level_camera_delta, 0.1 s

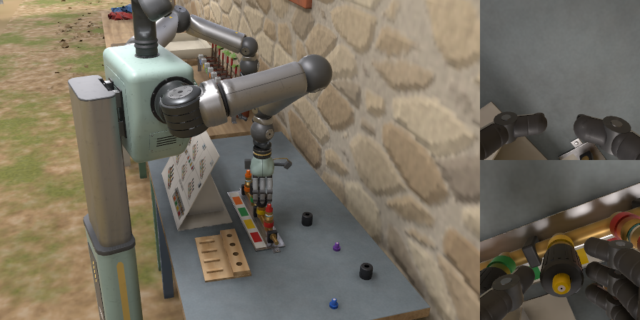R 72 890 1500, 1 100 -1, -1 -1 -100, 44, tips 0 -31 145, 23 29 146, 0 30 147, -23 29 146. L 37 808 1943, 1 100 0, 91 -1 -41, 20, tips 0 20 129, 23 -102 129, 0 -18 130, -23 -102 129. Base. Camera 1006, 0 45 89, 100 0 0

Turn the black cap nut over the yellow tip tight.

R499500500500447501501t500499500i500500500m500500500r500500500 L500500500500500500501t500500500i500500500m500500500r500500500 B500500500
